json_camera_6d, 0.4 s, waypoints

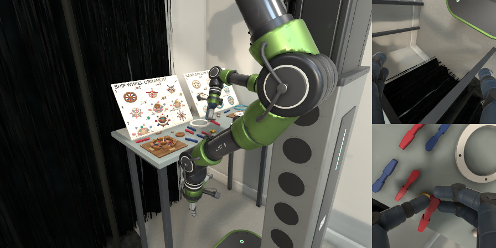R 118 -17 1074, -15 86 49, 13 -47 87, 6, tips 0 -14 128, 12 8 130, -12 11 131. L 57 261 772, 25 44 86, -39 86 -32, 126, tips 0 75 145, 12 -74 147, -12 -74 147. Base. Camera 1225, -4 -94 -35
{"right": {"position": [0.118, -0.017, 1.074], "rotation": [-0.980, -0.192, 0.045, 0.132, -0.472, 0.872], "gripper": 0.006, "thumb": [0.000, -0.014, 0.128], "index": [0.012, 0.008, 0.130], "middle": [-0.012, 0.011, 0.131]}, "left": {"position": [0.057, 0.261, 0.772], "rotation": [0.887, 0.255, -0.385, -0.388, 0.863, -0.324], "gripper": 0.126, "thumb": [0.000, 0.075, 0.145], "index": [0.012, -0.074, 0.147], "middle": [-0.012, -0.074, 0.147]}, "base": [0.000, 0.000, 0.000]}

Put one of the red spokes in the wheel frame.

{"right": {"position": [0.083, 0.001, 1.030], "rotation": [-0.861, 0.018, -0.508, -0.427, -0.567, 0.704], "gripper": 0.003, "thumb": [0.000, -0.012, 0.128], "index": [0.012, 0.007, 0.130], "middle": [-0.012, 0.009, 0.129]}, "left": {"position": [0.057, 0.261, 0.771], "rotation": [0.887, 0.255, -0.385, -0.388, 0.863, -0.324], "gripper": 0.126, "thumb": [0.000, 0.075, 0.145], "index": [0.012, -0.074, 0.147], "middle": [-0.012, -0.074, 0.147]}, "base": [0.000, 0.000, 0.000]}
